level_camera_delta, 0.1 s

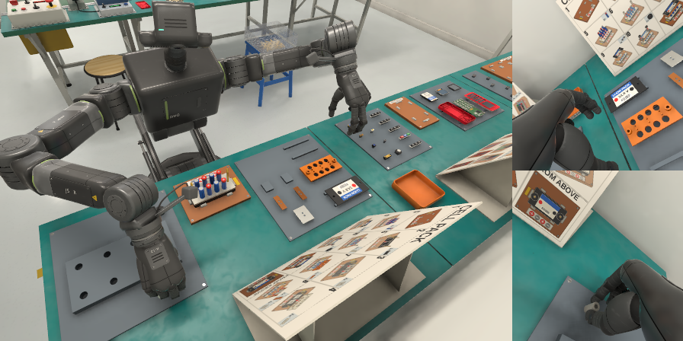R -141 613 210, 0 100 0, 50 0 -86, 2, tips 15 33 125, 16 57 127, 6 43 74, -10 40 66, -21 39 59. L 273 491 632, 0 100 0, -51 0 86, 73, tips 15 -3 124, 24 -91 125, 6 -91 125, -10 -41 66, -21 -39 60. Base. Camera 639, 4 75 66, 100 -5 0

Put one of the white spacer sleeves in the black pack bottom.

R500501500500500500498t502513495i502488495m500500497r500500497l501500497 L500500500500500500501t500501500i500500500m500500500r500500499l500500500 B500500500
